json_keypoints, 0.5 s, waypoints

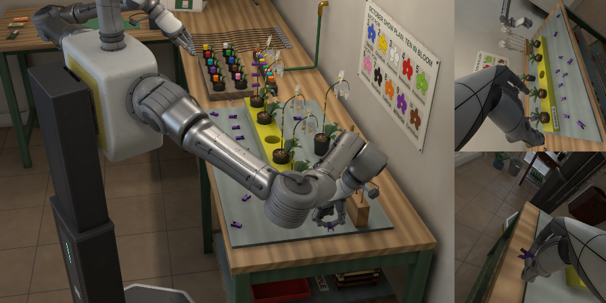R 450 -470 92, 9 -3 -100, -82 56 -9, 0, tips 18 42 122, 19 66 123, 7 49 68, -11 47 60. L 463 380 332, 50 5 -87, -9 100 0, 55, tips 11 -2 134, 16 -100 135, 7 -47 80, -11 -44 71. Base. Camera -464 -1378 1163, 45 71 -54, 84 -54 -2
{"right": {"points": [438.8, -466.9, 211.5, 458.2, -476.0, 93.0, 441.7, -464.8, 91.1], "thumb": [18.4, 42.4, 121.5], "index": [18.6, 65.7, 123.1], "middle": [7.0, 49.0, 67.9], "ring": [-11.0, 47.0, 60.2]}, "left": {"points": [403.6, 374.7, 435.8, 460.0, 417.8, 332.0, 467.0, 343.0, 331.9], "thumb": [10.7, -2.4, 134.1], "index": [15.9, -100.0, 135.4], "middle": [6.7, -47.4, 80.2], "ring": [-10.8, -43.8, 71.4]}, "base": [0.0, 0.0, 0.000]}

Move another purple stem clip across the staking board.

{"right": {"points": [336.4, -380.7, 200.2, 352.7, -384.8, 80.9, 332.5, -385.1, 79.9], "thumb": [21.2, 68.1, 108.1], "index": [23.2, 40.0, 107.5], "middle": [7.0, 49.1, 67.9], "ring": [-10.9, 47.0, 60.2]}, "left": {"points": [403.3, 374.9, 435.7, 459.8, 418.0, 331.9, 466.8, 343.1, 331.9], "thumb": [10.8, -3.0, 134.1], "middle": [6.7, -47.4, 80.3], "ring": [-10.8, -43.7, 71.5]}, "base": [-0.1, -0.2, 0.000]}
